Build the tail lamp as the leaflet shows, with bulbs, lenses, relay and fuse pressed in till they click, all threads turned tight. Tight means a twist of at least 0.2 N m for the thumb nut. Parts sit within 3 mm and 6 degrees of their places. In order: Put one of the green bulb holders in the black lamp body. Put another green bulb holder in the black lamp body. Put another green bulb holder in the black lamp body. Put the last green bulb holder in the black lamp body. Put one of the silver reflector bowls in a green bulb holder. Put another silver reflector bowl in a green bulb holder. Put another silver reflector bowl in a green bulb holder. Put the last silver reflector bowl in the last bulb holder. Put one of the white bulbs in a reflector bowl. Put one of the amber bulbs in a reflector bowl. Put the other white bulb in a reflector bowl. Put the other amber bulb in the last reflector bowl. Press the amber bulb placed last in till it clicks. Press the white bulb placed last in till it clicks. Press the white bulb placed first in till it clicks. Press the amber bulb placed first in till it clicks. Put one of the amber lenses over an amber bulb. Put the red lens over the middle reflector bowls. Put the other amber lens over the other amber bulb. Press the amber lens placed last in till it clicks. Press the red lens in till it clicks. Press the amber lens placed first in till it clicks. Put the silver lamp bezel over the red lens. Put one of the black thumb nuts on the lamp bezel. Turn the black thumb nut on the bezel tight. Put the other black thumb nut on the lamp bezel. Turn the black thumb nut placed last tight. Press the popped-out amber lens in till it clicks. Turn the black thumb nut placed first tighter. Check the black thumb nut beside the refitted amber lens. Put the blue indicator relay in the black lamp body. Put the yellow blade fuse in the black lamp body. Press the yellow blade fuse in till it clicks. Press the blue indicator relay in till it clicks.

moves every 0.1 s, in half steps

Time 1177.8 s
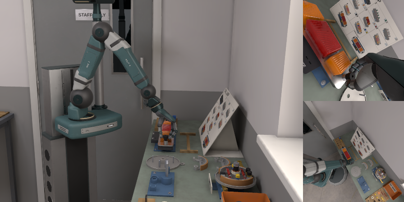C513 R516640647489598481599513511023t515528625i524565626m506566625e439515659

Rt500505500i500493500m500495500
Rt500500499i500498500m500494500
Rt500506499i499496499m500497499
Rt501516495i498492497m500494497
Rt502525491i498487495m499490494
R500500498506512499500t502520493i498490496m499492496
R501498496519536497500t501518495
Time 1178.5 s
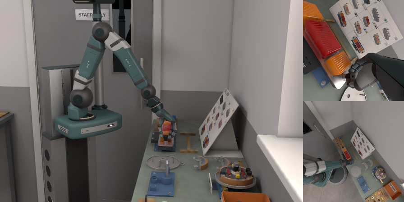C513 R516640647489598483599513508018t515530624i524563625m506563625e439515658

R501498494529554495500m500493497
R501498494532560493500
R499498492532560493500t506520493i499490497m500491497
R499498492532560493500t508523492m500489496
R497500491532560493500t511525490i498490496m499488495
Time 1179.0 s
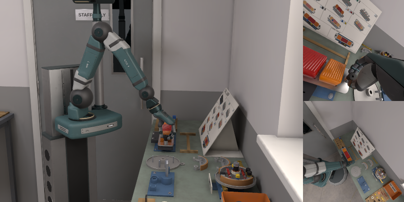C513 R516639647494599516592512462017t508531624i524560625m507565625e439515657

R496500489532560493500t513525491i498491497m499487495
R496502489532560493500t515525491
R495502491532558493500
R495502493525546494500t516525491
R497502495514524498500
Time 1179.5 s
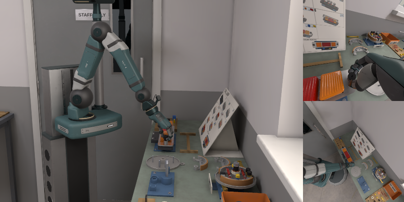C513 R516640647514591540565522427017t507531623i525560625m507565625e438515657

R499500496504508501500t517525491i497490496
hold
Rt519526490m498485494
R498500498t510513497i498495498m499492498
Rt499500500i500499500m501500500
R498498498500498502500t498498500i500502500m501502500
R498498498495492503500t499496500i500504500m501504500
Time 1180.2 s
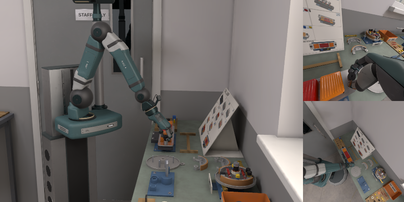C513 R516640646515590541563523426020t507529624i525562626m507567625e438514657

R500500500487476504500t503494500i500508500m500506500
R504498503475454506500t506494500i499508499m500506500
R505498505466438509500t506497500i499506500m499501500
R505498507462432508500t505499500i499502500m499498500
R503498509462430508500
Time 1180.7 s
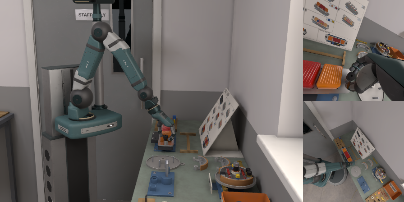C513 R516640646497598521588513454033t513523624i524571625m506571625e439515657

R502498511462430508500i500499500
R502500511462430508500
R502500511462430508500
R501500508471444505500
R499500504485472504500
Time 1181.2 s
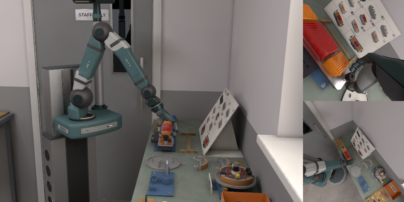C513 R516639647489598483599513508032t514523624i524570625m506570625e439515658

R500500502496492501500
hold
hold
Rt501503500i500495500m500496500
hold
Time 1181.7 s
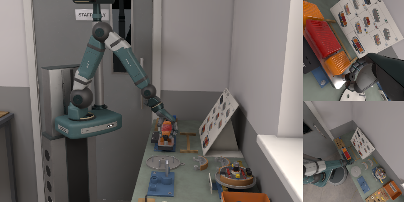C513 R516639647489598481598513512029t515525624i524568625m506568625e439515659

Rt501503500m500495500
Rt500503500i500495500m500495500
Ri500495500m500495500
Rt500503500i500495500m500495500
Ri499498499m500498499
Rt501513497i499494498m500495497
Rt502522493i498490496m500491495
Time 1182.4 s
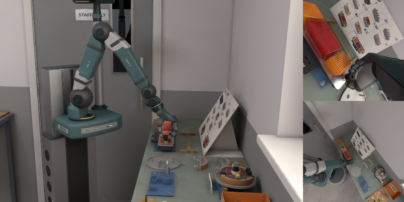C513 R516639647489598481598513511019t515529624i524562625m506562625e439515659

Rt502524492i498488496m499489495
R498500500506514499500t502524492i498487496m499488496
R501500496519536497500
R499500494529554495500m500488495
R499500494532560493500t505524492
R497500491532560493500
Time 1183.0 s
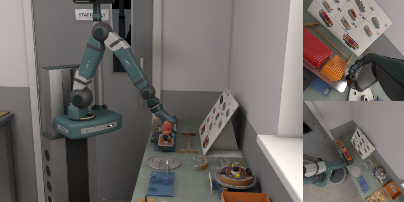C513 R516639647490599502598510481017t510529624i524559625m507563625e439515658

R497500491532560493500t510524491i497491496m499486494
R495502491532560493500
R496502489534560493500t512524491
R493502491533560495500
R493502491532558493500t513524492
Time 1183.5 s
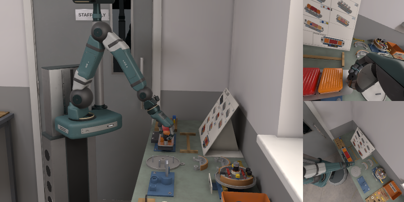C513 R516639647506594533576517437017t508530623i523559624m507564625e438515657

R493504493525546494500
R495502495514524498500t517524492m499484494
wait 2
R496502497t514518495i499493498m498487496
Rt505506499i499498499m499495499
R496500497t500499500i500501500m500501500
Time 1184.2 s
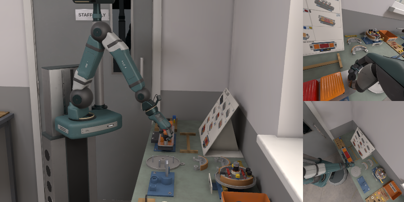C513 R516639647516590541563523426017t507530623i524559625m507565625e438514657

R496496497t500497500i499503500m500503500
R496488497t501495500i500505500m500505500
R496480497500502500500t505493501i500509500m500506500
R498474498t506495501i500509500m499505500
R500474500500500500500t506497501i500506500m499501500
